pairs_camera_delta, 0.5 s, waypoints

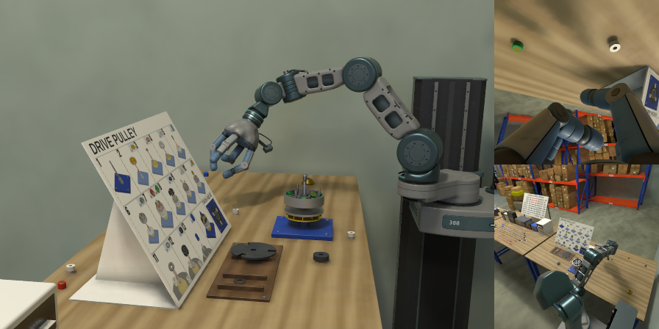R -74 14 1659, -52 84 -17, -14 -28 -95, 53, tips 0 29 121, 20 0 158, 0 100 154, -20 0 157. Base. Camera 473, 1 -98 -21

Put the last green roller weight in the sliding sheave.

position x=-34 y=+38 z=+102 rotation rx=-24.5 ry=+13.2 rz=-8.7 grip=-1 thumb thumb_x=+0 thumb_y=+0 thumb_z=+0 index index_x=+0 index_y=+0 index_z=+0 middle middle_x=+0 middle_y=+0 middle_z=+0 ring ring_x=+0 ring_y=+0 ring_z=+0 | base forward=+0 left=+0 turn_left=+0.0
